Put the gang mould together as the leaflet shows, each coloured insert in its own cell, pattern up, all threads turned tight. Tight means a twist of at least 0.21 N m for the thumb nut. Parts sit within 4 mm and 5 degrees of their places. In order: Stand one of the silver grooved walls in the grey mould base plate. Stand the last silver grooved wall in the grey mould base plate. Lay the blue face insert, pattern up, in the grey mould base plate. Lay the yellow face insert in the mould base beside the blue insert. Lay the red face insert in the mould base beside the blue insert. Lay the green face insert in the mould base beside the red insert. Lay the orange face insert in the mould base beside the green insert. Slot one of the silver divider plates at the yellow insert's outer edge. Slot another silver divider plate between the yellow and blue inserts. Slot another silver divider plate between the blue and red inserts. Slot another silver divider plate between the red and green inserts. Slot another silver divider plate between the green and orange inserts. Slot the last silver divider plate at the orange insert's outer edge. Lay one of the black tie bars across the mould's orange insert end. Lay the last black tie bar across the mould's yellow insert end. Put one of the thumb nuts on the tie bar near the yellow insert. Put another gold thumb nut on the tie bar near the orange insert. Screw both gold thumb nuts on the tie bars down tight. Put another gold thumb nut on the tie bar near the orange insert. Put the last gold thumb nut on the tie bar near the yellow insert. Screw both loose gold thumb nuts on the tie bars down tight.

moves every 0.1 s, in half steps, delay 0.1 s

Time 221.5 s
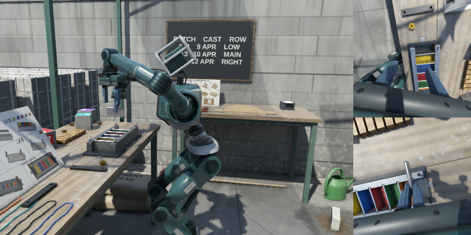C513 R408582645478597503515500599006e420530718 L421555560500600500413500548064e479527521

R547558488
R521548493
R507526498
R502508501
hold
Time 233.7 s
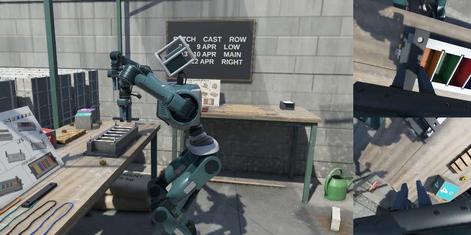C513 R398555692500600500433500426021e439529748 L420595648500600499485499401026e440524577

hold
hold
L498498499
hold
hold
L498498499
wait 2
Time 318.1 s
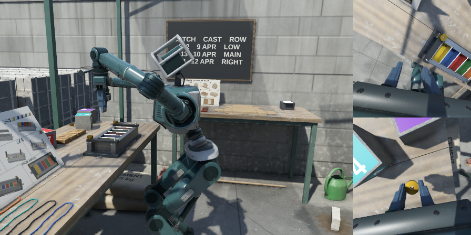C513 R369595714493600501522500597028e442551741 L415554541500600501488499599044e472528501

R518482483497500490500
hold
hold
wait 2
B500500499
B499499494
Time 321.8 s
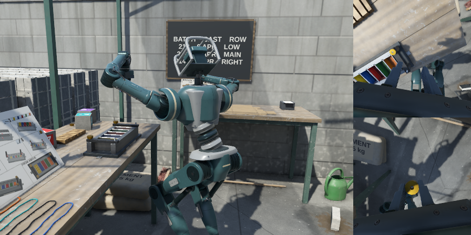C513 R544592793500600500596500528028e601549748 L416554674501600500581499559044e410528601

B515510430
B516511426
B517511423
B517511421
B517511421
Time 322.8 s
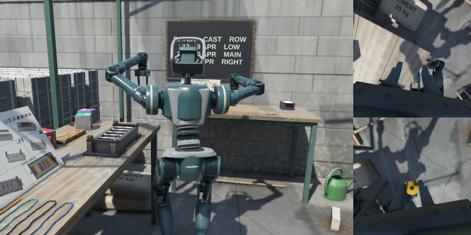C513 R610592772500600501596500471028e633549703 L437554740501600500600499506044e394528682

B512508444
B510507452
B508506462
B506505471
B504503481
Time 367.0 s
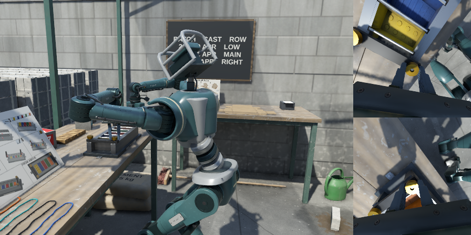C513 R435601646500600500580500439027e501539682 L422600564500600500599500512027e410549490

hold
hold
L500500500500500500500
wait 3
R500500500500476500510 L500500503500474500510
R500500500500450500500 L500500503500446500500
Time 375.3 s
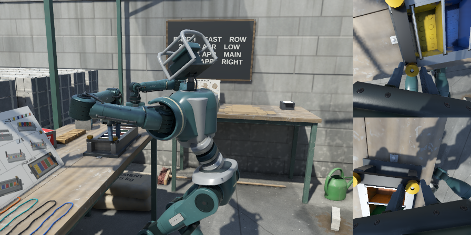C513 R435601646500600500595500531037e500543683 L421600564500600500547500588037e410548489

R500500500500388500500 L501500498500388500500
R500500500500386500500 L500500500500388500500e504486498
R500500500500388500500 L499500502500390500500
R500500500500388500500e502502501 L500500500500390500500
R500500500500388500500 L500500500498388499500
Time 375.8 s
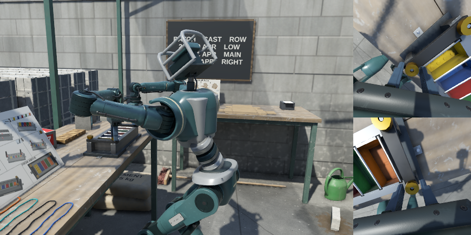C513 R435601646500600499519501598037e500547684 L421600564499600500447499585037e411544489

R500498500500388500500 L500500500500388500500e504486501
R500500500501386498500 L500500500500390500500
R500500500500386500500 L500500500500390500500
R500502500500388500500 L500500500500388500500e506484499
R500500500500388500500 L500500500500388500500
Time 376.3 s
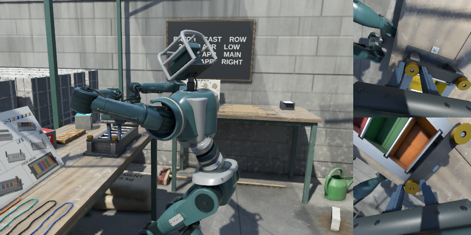C513 R435601646500600500423500564037e500549684 L421600564500600500400500497037e412541489

R500500500500388500500 L500498500500390500500
R500500500500386500500e499504502 L500500500500388500500e504484501
R502500501501386498500 L502500501500390500500
R500500500501386498500 L500500500498388499500
R498502499498388499500 L500500500498388499500e507482501
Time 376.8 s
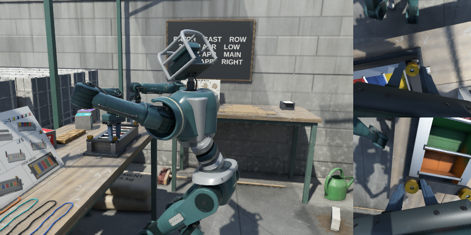C513 R435601646500600500411500454037e499552685 L422600564499600500462500407037e414536489

R500500500498388499500 L500500500500390500500
R502498501500388500500e500502500 L500500500500390500500
R500500500500386500500 L500500500500388500500
R500502500500388500500 L500500500498388499500e509478505
R500500500500394500500 L500500500498396499500
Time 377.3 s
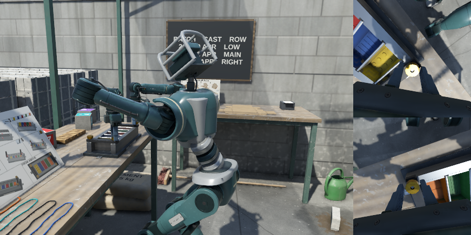C513 R435601646500600500487499401037e499553685 L421600564500600500553500415037e415533490

R500500500500434500500 L500500500500436500500
L500500500500478500500
hold
R500500500500500500500
hold
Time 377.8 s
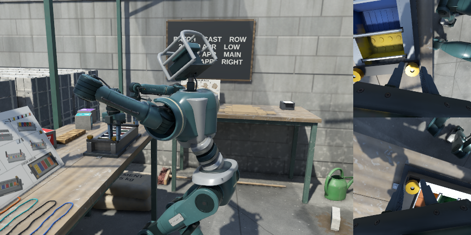C513 R435601646500600499537500407037e499555685 L422600564500600500587500451037e416530490

hold
R500500500500524500487 L500500500502524501487
R500500500501552498500 L500500500502550501500
R500500500503580500500 L500500500500578500500
R500500500502600501500e503488500 L500500500500598500500e493512499
R500500500500610503495 L500500500500608500500
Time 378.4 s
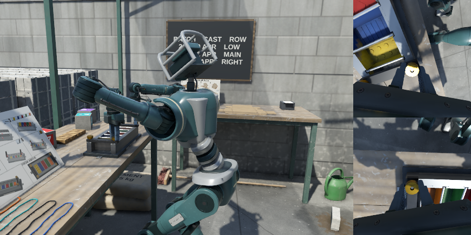C513 R435601646500600500501500400028e499554685 L422600564500600500565500424028e415532490

R500500500502612501500 L500500500502612501495
R500500500500612500500 L500500500502610501500
R500500500500614500500e503490500 L500500500502610501500e497512498
R500500500502614501500 L500500500502612501500
R500500500502612501500 L499500502502612501500
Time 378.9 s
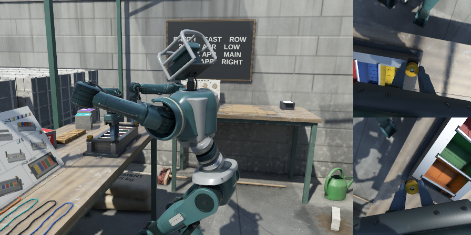C513 R435601646500600500414500449027e499552685 L422600564500600500468500405027e414536489

R500500500502612501500 L499500502502612501500e496514499
R500500500500612503500 L499500502502610501500
R500500500500614503500e501488498 L500500500502612501500
R500500500502614501500 L500500500502612501500
R500500500502614501500 L500500500500612500500
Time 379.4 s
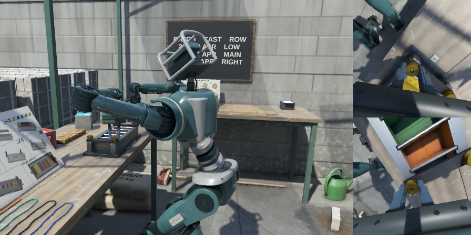C513 R435601646500600500414500550027e499550684 L422600564499600500402499480027e412540489

R500500500502614501500 L500500500500612500500e497510500
R500500500502612501500e504484498 L500500500500610500500
R500500500502608501500 L500500500500606500500
R500500500502582501500 L500500500500580500500
R500500500502554501500 L500500500500554500500
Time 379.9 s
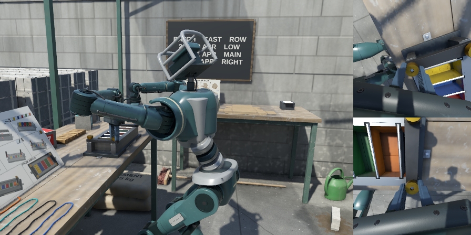C513 R435601646500600500501500600027e500547684 L421600564500600500433500574027e411544489

R500500500500478500500 L500500500500480500500
hold
hold
hold
hold
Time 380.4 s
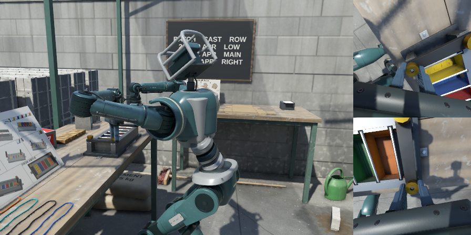C513 R435601646500600500505500600027e500547684 L421600564500600500436500577027e411545489

R496500499500522500500
R493500499500548500500
R493500499500574500500
R493500499502596501500e496486495
R493500499502606501500
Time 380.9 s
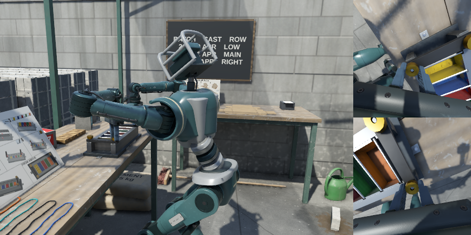C513 R435601646501600499545500589027e499547684 L421600564499600500436500577027e411545489

R493500499500606503500
R493500499503606502500
R493500499503606502500e499482494
R493500499500604503500
R493500499500602503500
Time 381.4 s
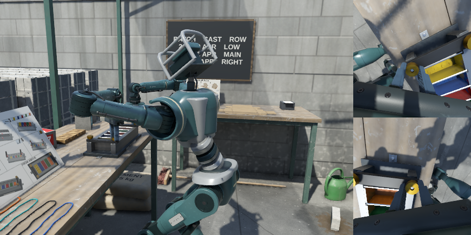C513 R435601646501600499600499502027e500542683 L421600564499600500436500577027e411544489

R493500499500578503500
R491500498502552501500
R491500498502538501500
R491500498500536503500
R493500499500536503500
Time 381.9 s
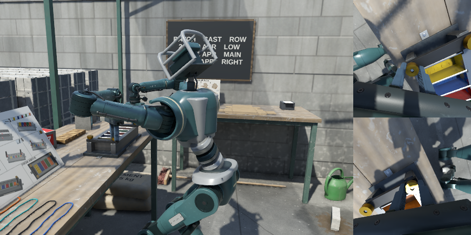C513 R435601646502600500589498455027e500541682 L421600564499600500436500577027e411544489

R493500499500532503500
R491500498500520503500
R491500498500508503500
hold
hold
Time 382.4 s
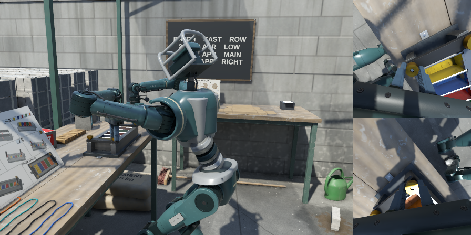C513 R435601646502600499579498439027e500541682 L421600564499600500436500577027e411544489

R500500500500500500500
hold
hold
hold
R496500499499476502510
R494500498500450500500
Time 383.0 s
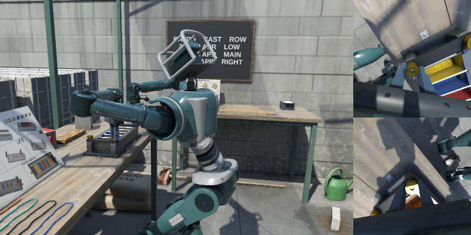C513 R435601646502600499580498440028e500541682 L421600564499600500436500577027e411544489

R496500499500422500500
R500500500500400500500
R502500501499390502500
R502500501499386502500
R502500501499386502500e500510503
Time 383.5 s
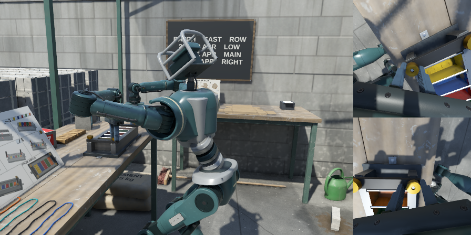C513 R434601646500600500598500521037e499544683 L421600564499600500436500577027e411544489

R502500501500386500500
R500500500500388500500
R500500500498388499500
R500500500498386499500e499508502
R500500500500386500500
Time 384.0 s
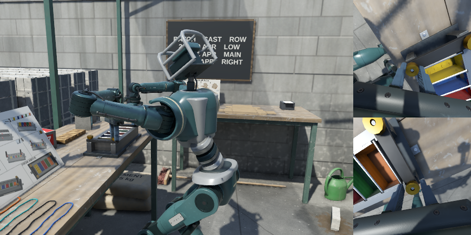C513 R435601646500600499529500596037e499547684 L421600564499600500436500577027e411544489

R500500500500388500500
R500500500500388500500
R500500500500388500500
R500500500500388500500e502502501
R500500500498388499500
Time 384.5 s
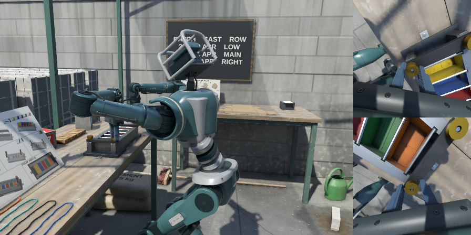C513 R435601646500600500430500572037e499550684 L421600564499600500436500576027e411544489

R500500500498386499500
R500502500500386500500
R500500500500386500500
R500500500500388500500
R500500500500388500500e500502500
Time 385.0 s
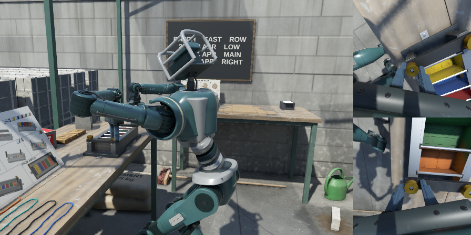C513 R435601646500600500404500473037e499552685 L421600564499600500436500576027e411544489

R500500500500386500500
R500500500498388499500
R500500500498388499500
R500500500500388500500
R500500500500386500500
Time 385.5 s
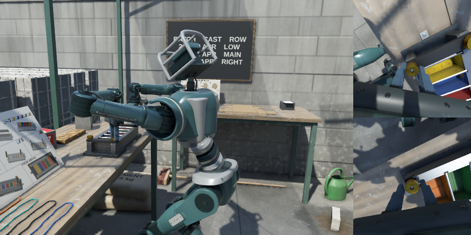C513 R435601646500600499476499403037e499554685 L421600564499600500436500576027e411544489

R500500500500394500500e500500500
R500500500500434500500
R500500500
hold
hold
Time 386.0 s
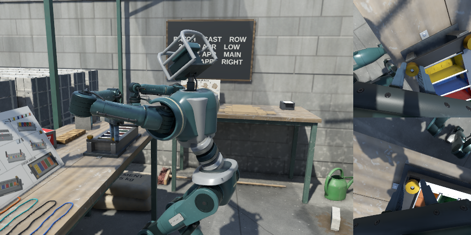C513 R435601646500600499537499407037e499555685 L421600564499600500436500576027e411544489

R503500500502524501487
R506500499502552501500
R503500500500580500500
R500500500500600500494
R500500500500610500500
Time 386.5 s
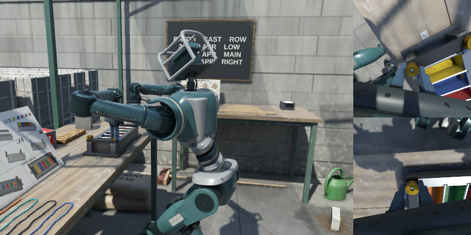C513 R435601646500600500492500400028e499555685 L421600564499600500436500576027e411544489

R499500502502612501500e503486500
R499500502502612501500
R499500502502608501500
R500500503502584501500
R500500503502554501500
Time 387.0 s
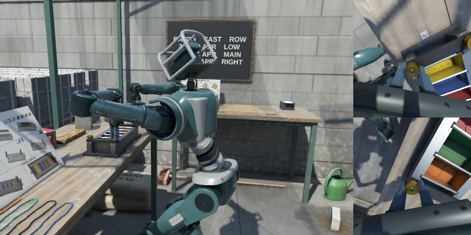C513 R435601646500600500411500454027e499552685 L421600564500600500436500576027e411544489

R500500503500540500500
R500500503500538500500
R500500503502538501500
R500500503502542501500
R500500503500568500500
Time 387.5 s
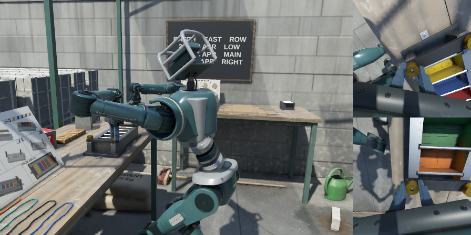C513 R435601646500600500400500492027e499552685 L421600564500600500436500576027e411544489

R502500504500596500500e503488500
R502500504502610501500
R503500502502612501500
R503500502502612501500
R503500502502614501500e506486499
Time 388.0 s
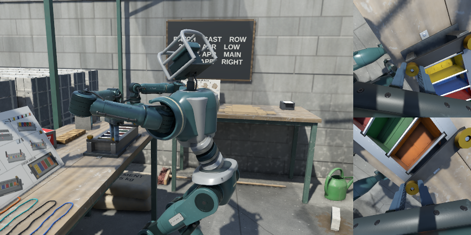C513 R435601646500600500433500575027e499550685 L421600564500600500436500576027e411544489

R503500502500614500500
R504500501501608498500
R504500501501582498500
R504500501501554498500
R500500500500496500500
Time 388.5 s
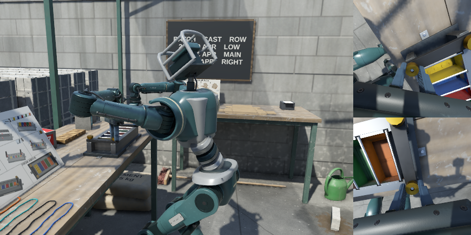C513 R435601646500600500517500599027e500548684 L421600564500600500436500576027e411544489

hold
hold
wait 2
R500500500500500500490 L500500500500502500490
R500500500500502500500 L500500500500506500500
R500500500500506500500 L500500500500508500500
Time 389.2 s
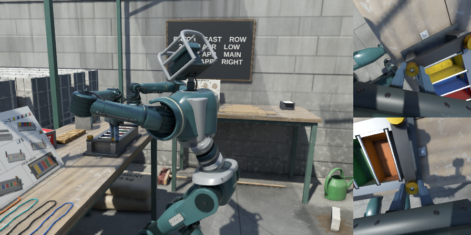C513 R435601646500600500512500599027e500548684 L421600564500600500436500577027e411545489

R500500500500510500500 L500500500500510500500
hold
hold
R500500500500502500517 L500500500500504500517
hold
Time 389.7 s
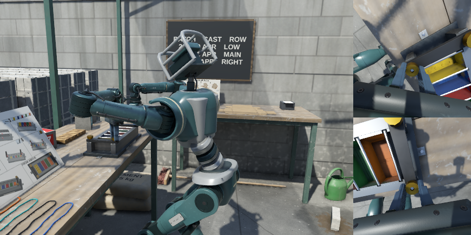C513 R435601646500600500515500599027e500548684 L421600564500600500439500579027e411545489

hold
hold
hold
hold
R500494500 L500494500
R500470500 L500472500
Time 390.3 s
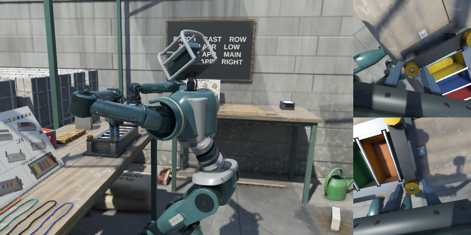C513 R435601646500600500516500599044e500548684 L421600564500600500440500580044e411545489

R500444500 L500446500
R504420498 L504422498
R508406496 L507408498
R515400491 L513402493e517456498
R523404487 L521406489
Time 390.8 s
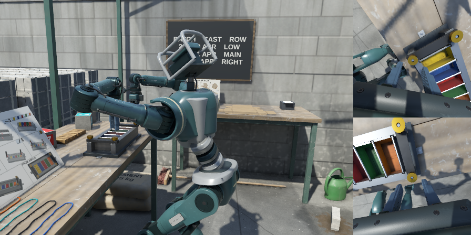C513 R435585646499600500516500599044e500541683 L422584563500600500440499580044e413539489

R527426485e513460490 L527428485
R525452487e517462491 L525454487
R516476492 L515478491
hold
R500500500 L500500500
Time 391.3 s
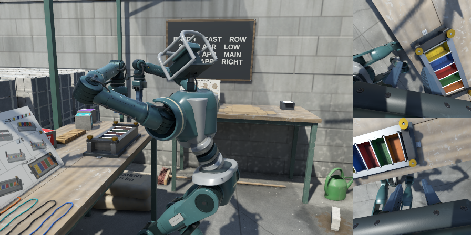C513 R441567642499600500516500599044e504532680 L428567560499600500440499580044e416531488

hold
hold
hold
hold
hold
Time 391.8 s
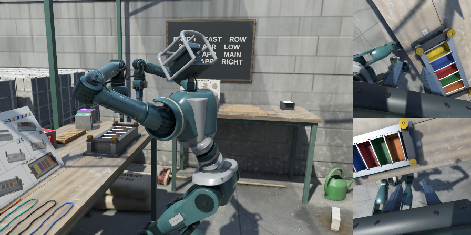C513 R441567642500600500516500599044e504532680 L428567560500600500440500580044e416531488

hold
hold
hold
hold
hold
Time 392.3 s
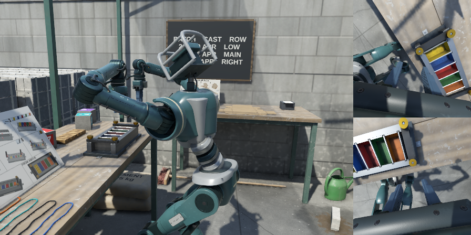C513 R441567642500600500516500599044e504532680 L428567560500600500440500580044e416531488

done
